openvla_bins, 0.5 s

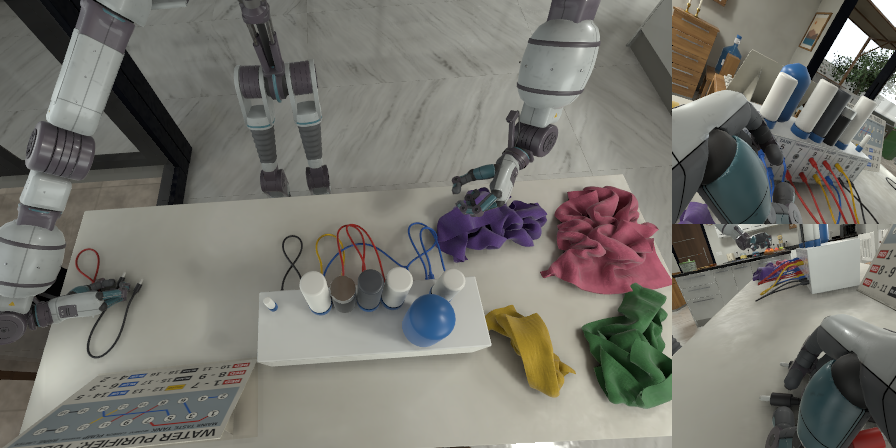R -628 173 1024, 31 -29 90, 95 13 -28, 12, tips 25 35 134, 26 81 135, 9 54 94. L 295 -61 878, -87 32 37, -5 -81 58, 12, tips 25 -36 133, 26 -81 135, 9 -54 93. Base. Camera 970, -5 -43 -90

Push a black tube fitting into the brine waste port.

127 129 126 127 128 129 30 128 128 128 128 128 128 128 128 128 128 128 128 128 128 128 26 128 128 128 128 128 128 128 128 128 128 128 128
